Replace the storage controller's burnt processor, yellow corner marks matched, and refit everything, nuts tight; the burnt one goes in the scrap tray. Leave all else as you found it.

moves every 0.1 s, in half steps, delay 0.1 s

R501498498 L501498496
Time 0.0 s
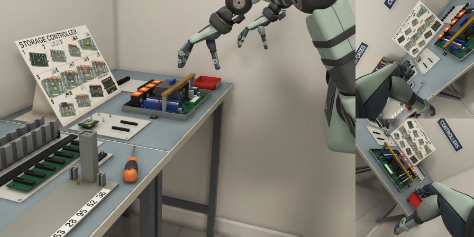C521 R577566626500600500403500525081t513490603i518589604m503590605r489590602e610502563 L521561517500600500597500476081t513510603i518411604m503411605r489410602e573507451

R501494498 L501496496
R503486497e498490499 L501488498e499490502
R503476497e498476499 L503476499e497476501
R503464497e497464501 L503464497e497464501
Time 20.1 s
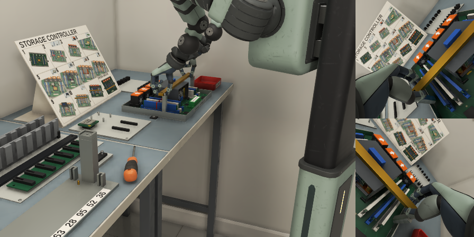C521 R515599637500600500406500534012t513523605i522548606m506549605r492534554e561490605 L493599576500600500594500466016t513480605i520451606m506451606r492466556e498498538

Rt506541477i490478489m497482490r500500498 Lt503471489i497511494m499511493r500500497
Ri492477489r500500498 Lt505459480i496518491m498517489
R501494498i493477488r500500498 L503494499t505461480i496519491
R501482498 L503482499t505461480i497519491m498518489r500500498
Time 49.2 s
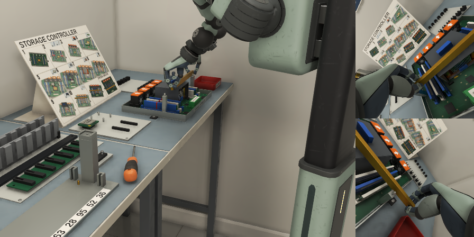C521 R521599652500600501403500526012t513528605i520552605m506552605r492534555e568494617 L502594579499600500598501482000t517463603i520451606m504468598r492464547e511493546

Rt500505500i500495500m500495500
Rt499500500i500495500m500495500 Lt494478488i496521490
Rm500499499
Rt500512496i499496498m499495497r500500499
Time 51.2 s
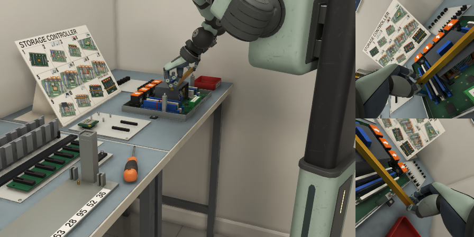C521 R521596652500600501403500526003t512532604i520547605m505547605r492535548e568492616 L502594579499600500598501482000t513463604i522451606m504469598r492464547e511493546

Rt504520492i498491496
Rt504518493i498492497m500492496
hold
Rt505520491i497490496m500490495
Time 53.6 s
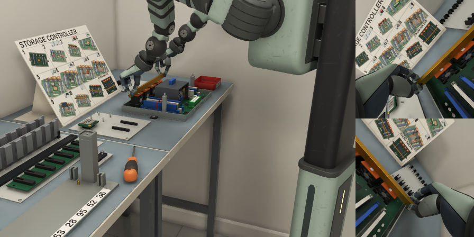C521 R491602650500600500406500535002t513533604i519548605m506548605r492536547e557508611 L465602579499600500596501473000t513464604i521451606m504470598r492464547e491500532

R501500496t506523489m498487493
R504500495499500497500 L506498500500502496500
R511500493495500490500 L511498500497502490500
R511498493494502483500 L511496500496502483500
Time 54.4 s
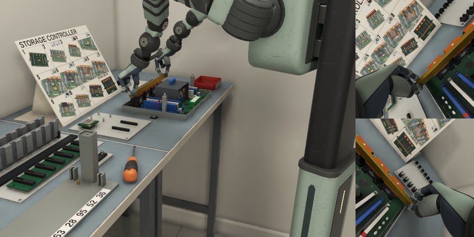C521 R492603649516598494408517535002t514533604i519547605m507547605r492536547e557510611 L466603579516599494595483473000t513464604i520451606m504470598r492464547e490500530

R501500496497500490500 L501500503499502491500
L504498501500500496500
hold
R501500496
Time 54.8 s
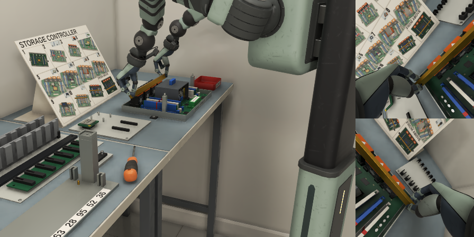C521 R492603649522597492409524534002t514533604i519547605m507547605r492536547e556514611 L466603579522597492594477474000t513464604i520451606m504470598r492464547e489501529

L504498501
R501498496498500499500
hold
hold
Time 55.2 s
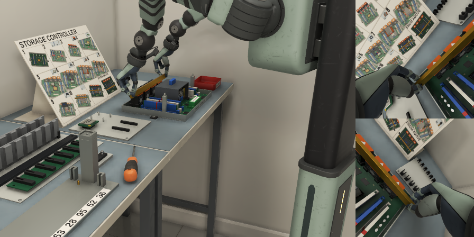C521 R492603649523597492409524534002t514533604i519547605m507547605r492536547e556515612 L466603579522597492594477474000t513464604i520451606m504470598r492464547e489501529

Rt502512496i500494498m498493497
Rt501500500i500499500m500499500
Rt500499500i500501500m500501500 Lt499476488i494525488m499502499
hold
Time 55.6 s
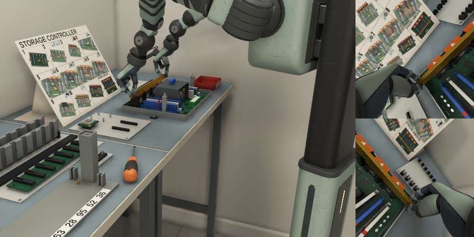C521 R492603649523597492409524534005t513530605i519548605m506548606r492536547e556515612 L466603579522597492594477474000t513464604i520451606m504470598r492464547e489501529

Rt501501499i499501499m500501499
Ri500501500m500501500
Rt500497499i499505500m501506500 L503498499500502500500t500474487m500500499
Rt500492499i500509500m500508500r500499504
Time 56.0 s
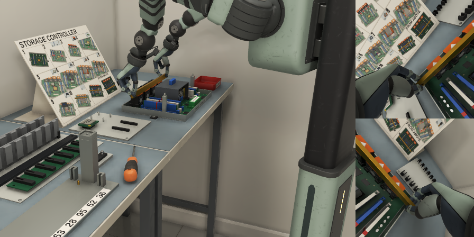C521 R491603649523597492409524534008t514529604i519550605m506549605r492536547e556515612 L466603580522597492594477474000t513466604i521453606m503471598r492464547e489501529

Rt499487500i501511500m499510500r500498505
Rt499490500m500507500r500498506
Rt499495500i501504500m499504500r500499505 L501500496
Rt500499500m499502500
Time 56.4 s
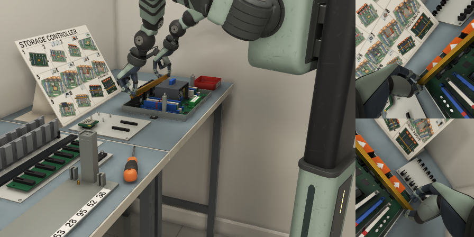C521 R491603649523597492409524534029t513518604i519561605m506559605r492534552e556515612 L466603580522597492594477473000t513465604i521453606m504470597r492464547e489501529

Rr500500502
R503494497 L501500498499500497500
R503490497r500500501 L501500498496500492500
R501486498 L498500499495502485500
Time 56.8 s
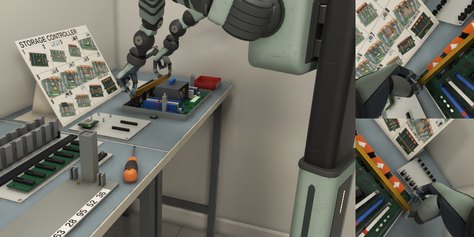C521 R492603649523597492409524534031t513517604i519561605m505561605r492533555e556514612 L466603580523597491593475474000t513465604i521453606m504470597r492464547e489501529

R501480498 L496500500491502478500
R503474499 L494500500489500472500
R503470497 L494502500490500471500
R503470497 L496502500490502471500
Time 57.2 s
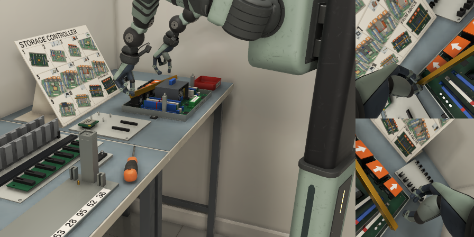C521 R492599649523597492409524534030t513518604i519561605m505561605r492533555e557511611 L465603580540590485587457476000t513465604i521453606m504470597r492464547e489504530

R503472497 L496502500489502472500
R503478497 L496502500489500472500
R503482499 L498502499491500478500
R503488499 L501502498495502485500
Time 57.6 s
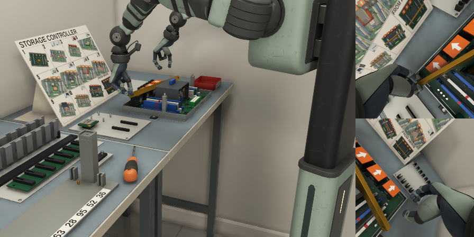C521 R492593649523597492409524534030t513518604i519561605m505561605r492533555e557507610 L464603580558578479576438480000t513465604i521454606m504470597r492464547e490511535

R503492499 L501500498496502492500
hold
hold
hold
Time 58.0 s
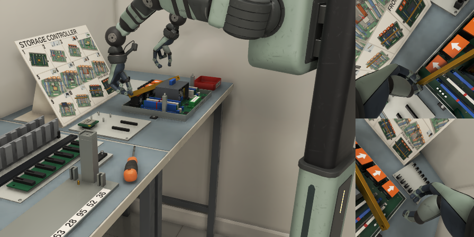C521 R492592649523597492409524534030t513518604i519561605m505561605r492533555e557506610 L464603580562575477572434481000t513465604i521454606m504470597r492464547e492515538

hold
hold
R503498497
R505498498
hold
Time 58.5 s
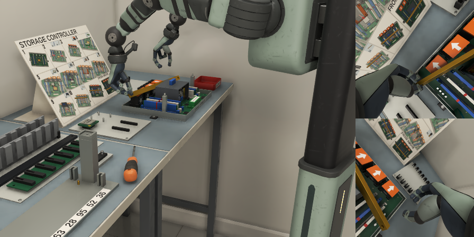C521 R492592649523597492409524534030t513518604i519561605m505561605r492533555e557506610 L464603580562575477573434481000t513465604i521454606m504470597r492464547e492515538

R503500497
hold
R504500495t500501500i500499500m500498500 Lt502474486i493523487
R515502493498508495500t500502500
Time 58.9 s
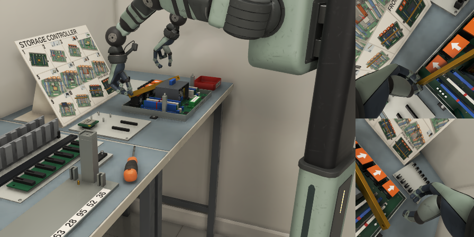C521 R492592649523597492409524534030t513518604i519561605m505561605r492533555e557506610 L464603580562575477573434481000t513465604i521454606m504470597r492464547e492515538

R530508488495518490500t501510498i500496499m500495498r500500499
R543514482491526484500t500502500i500498500m500499500r500501500
R549520478490528481500t500506499i500497500m500496499r500500499
R541528481492520486500t499497501i500501501m500502501r500500501
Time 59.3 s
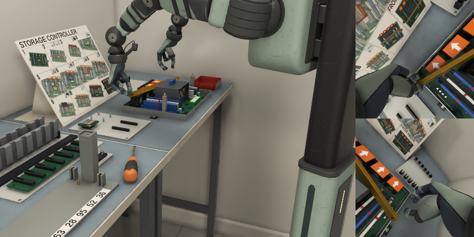C521 R498594647529595485416532543021t513523603i519558605m505557604r492534555e557504609 L464603581562575477573434481000t513465604i521454606m504471597r492464547e492515538

R529536485496510494500
R519536488
R512528490m500501500
R507514494t500499500
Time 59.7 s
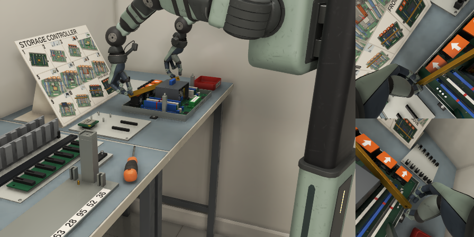C521 R505602644533592478423539550025t512521604i519559606m505559605r492534556e557505609 L464603581562575477573434481000t513465604i521454605m504471597r492464547e492515538

hold
hold
R503502499497500501500t500501500i500498500m500499500
R504506500497498503500t500504500i500494500m500495500
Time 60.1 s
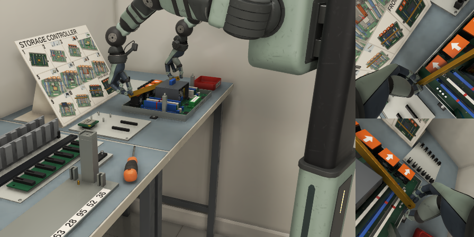C521 R505604643533592478423539550026t512520604i519559606m505559605r492534556e557505609 L464603581562575477573434481000t513465604i521454605m504471597r492464547e492515538

hold
R503500499t500504500i500494500m500495500
Rt500504500i500494500m500495500
Ri500494500m500495500
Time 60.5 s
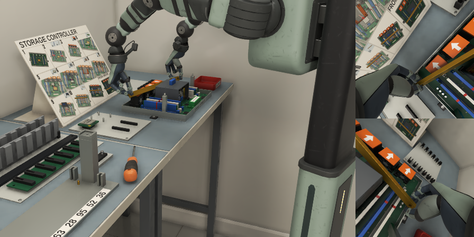C521 R505605643532592477422539549016t512524604i520552606m505554605r492534556e557506610 L464603581562575477573434481000t513465604i521454605m504471597r492464547e492515538

Rt500503500i500494499m500495500
Rt500504500i500494499m500495500
Rt500504500i500499499m500495500
Rt500499500m500495500
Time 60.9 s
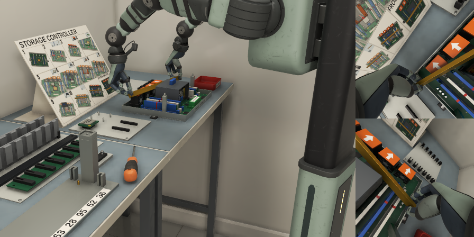C521 R505605643532592477422539549007t513527604i520547606m505548605r492534556e557506610 L464603581562575477573434481000t513465604i521454605m504471597r492464547e492515538

Rt500501500i500499500m500499500
Rt501510497i499494499m500496498r500500499
Rt502521493i498490497m499492495r500500497
Rt503526488i497487494m499489493
Rt503524489m499488493
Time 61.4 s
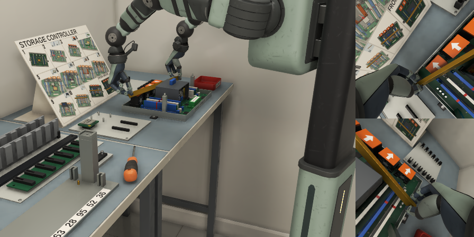C521 R505605643532592477422539549005t513529604i520546606m505546606r492534555e557506610 L464603580562575477573434481000t513465604i521454606m504471597r492464547e492515538

Rt502524489i497486494r500500498
Rt502521491m499487493r500500498
R503496499r500500498
R501494498
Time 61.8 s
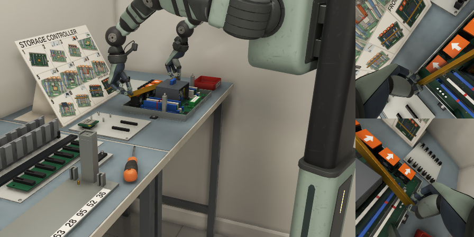C521 R505605643532592477422539549002t513532603i518546605m506546605r492534552e557506610 L464603581562575477573434481000t513465604i521454605m504471597r492464547e492515538

R497490501500498500500t501521491r500500498
R494486504500496500500
R491488507501494503500
R486492510503492503500t501522490r500501498 L503498497
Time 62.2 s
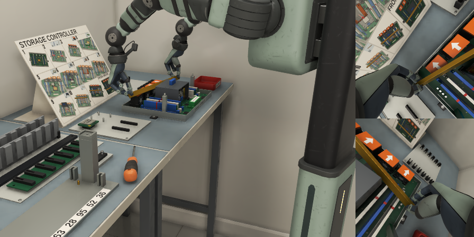C521 R504603644532592478421539547002t513531604i517546605m506545605r492534550e557506610 L464603580562575477573434481000t513465604i521454606m504471597r492464547e492515538

R481496512503490503500
R475498514502488505500
R473498515502486505500
R471498515503486503500t501522490r500501499
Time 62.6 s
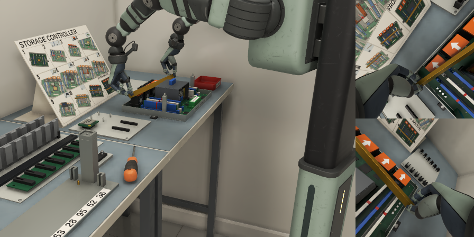C521 R499602647531593481417536542002t513531604i517546605m506545605r492535548e557510611 L464603580562575477573434481000t513465604i521454606m504471597r492464547e492515538

R474498512503488503500
R478498507502490505500
R485500505500492504500
R492502504501494503500
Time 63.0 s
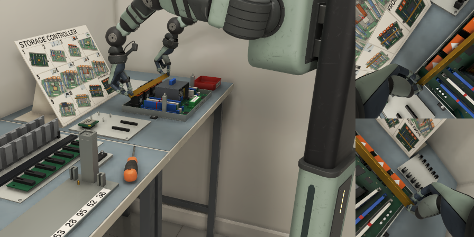C521 R493602650530594486412533534002t513531604i517546605m506545605r492536547e557518613 L464603581562575477573434481000t513465604i521453606m504471597r492464547e492515538

R497502501t500522490r499501500 L503500497
R501502498
L502502494
R505500498
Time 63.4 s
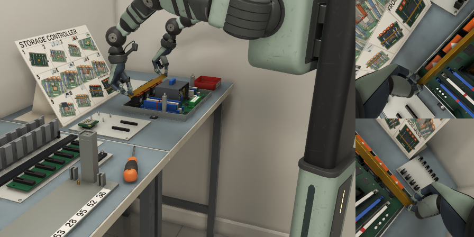C521 R491603650529595487411532532002t513531604i517546605m506546605r491536547e557523614 L464603581562575477573434482000t513466604i521453606m504471597r492464547e492515538

Rt499521491i500486494
L503502497
hold
Ri496490496
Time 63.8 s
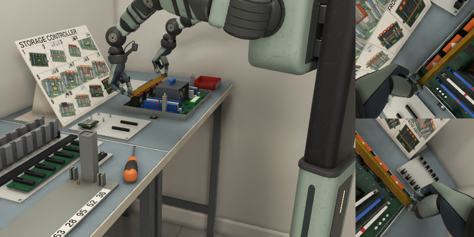C521 R491603650529595487411532532002t513531604i522545606m506545605r491537547e557523614 L464603581562575477573434481000t513466604i521454606m504471597r492464547e492515538

hold
Lt501485494i497512494
Ri496489495 Lt500501500i500501500
Li500499500m500499500
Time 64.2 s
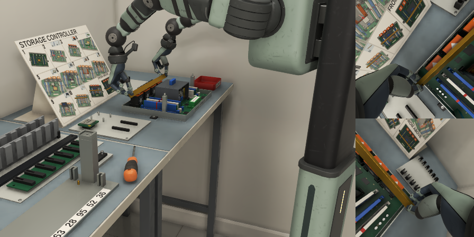C521 R491603650529595487411532532002t512531604i520546606m506545605r491537547e557523614 L464603581562575477573434481000t513466605i521454605m504471597r492464547e492515538

Rt501522491i497488495
Lt499500499i500497500m500498500
Li500498500m501497501
R503500497 Lt499504500i500495500m501494502
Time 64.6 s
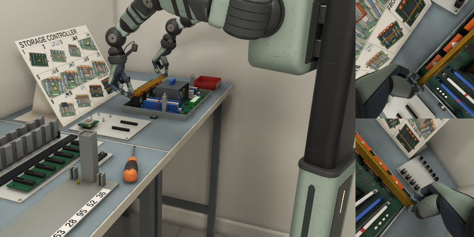C521 R491603650529595487411532532002t511531604i519545606m506545605r491537547e557523614 L464603580562575477573434481000t514468605i521452606m503470596r492464547e492516538

Lt499508500i500492500m502483506r500501504
Lt499511500i499488499m500481507r500502505
Lt499511500i499489499m501477506r500502506
Lt499511500i499490500m500480504r500501505
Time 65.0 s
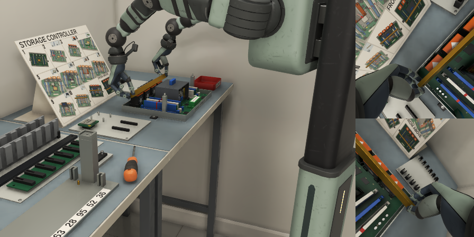C521 R491603650529595487411532532002t511531604i519545606m506545605r491537547e558523614 L464603580562575477573434481011t513474604i521444605m505457601r492465550e492516538

Lt500509500i500493500m501484502r500501503
Rt503522490i498488494 Li500497500
Li500499500r500500501
Lm500498500
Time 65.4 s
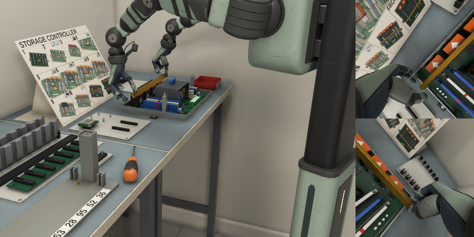C521 R491603650529595487411532532002t511531604i519545605m506545605r491537547e557523614 L464603580562575477573434481038t513485604i520434605m505436605r492466555e492516538

Lt500501500
L501498496503500503500
L500496496507500511500
Rt504522491i498488495 L497492497508500520500
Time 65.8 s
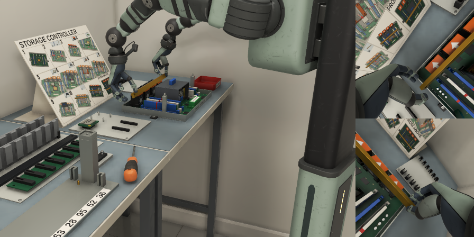C521 R491604651529595487411532532002t511531604i519545605m506545605r491537547e557523614 L464603580561575477573435481040t513487604i520434605m506434605r492466555e492515537

L498488499510502525500
L498486499512502530500
L500482500516502532500
Rt505523490i497489495 L502474501515502533500e492468471
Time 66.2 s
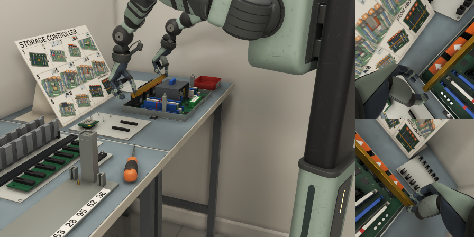C521 R491603651529595487411532532002t511530604i521545605m506545605r491537547e557523614 L462602580546587482583450476040t513487604i520434605m506434605r492466555e489507532

L505468498515502533500e495468474
L506466496515504533500
L510462497515504535500
L510464495513504535500
